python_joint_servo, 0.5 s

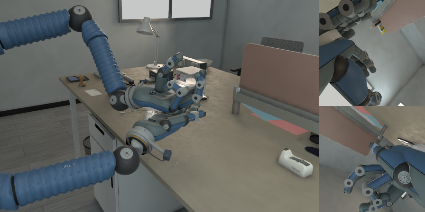R joints 54 -15 141 43 144 38 -111, 837 333 349, 18 49 85, 25 82 -52, 46, tips 92 165 119, 46 229 154, 8 245 162, -30 232 154. L joints 112 44 33 100 -54 68 158, 857 334 403, 49 -20 85, -82 24 52, 64, tips 26 -30 198, 42 -120 200, 11 -120 200, -18 -65 107. Torso joints 179. Camera 968 -557 625, -21 91 -37, 97 23 2
right.servo_j([0.943, -0.256, 2.457, 0.756, 2.514, 0.661, -1.940])
right.gripper.move(0.046)
right.move_thumb(0.092, 0.165, 0.119)
right.move_index(0.046, 0.229, 0.154)
right.move_middle(0.008, 0.245, 0.162)
right.move_ring(-0.030, 0.232, 0.154)
left.servo_j([1.958, 0.762, 0.569, 1.750, -0.937, 1.189, 2.750])
left.gripper.move(0.064)
left.move_thumb(0.026, -0.030, 0.198)
left.move_index(0.042, -0.120, 0.200)
left.move_middle(0.011, -0.120, 0.200)
left.move_ring(-0.018, -0.065, 0.107)
torso.move(0.179)

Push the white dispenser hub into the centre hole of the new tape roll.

right.servo_j([0.953, -0.253, 2.428, 0.787, 2.571, 0.615, -1.925])
right.gripper.move(0.045)
right.move_middle(0.007, 0.244, 0.163)
right.move_ring(-0.030, 0.230, 0.156)
left.servo_j([1.883, 0.743, 0.584, 1.705, -0.974, 1.266, 2.765])
left.move_thumb(0.026, -0.031, 0.198)
left.move_index(0.042, -0.119, 0.200)
left.move_ring(-0.018, -0.065, 0.106)
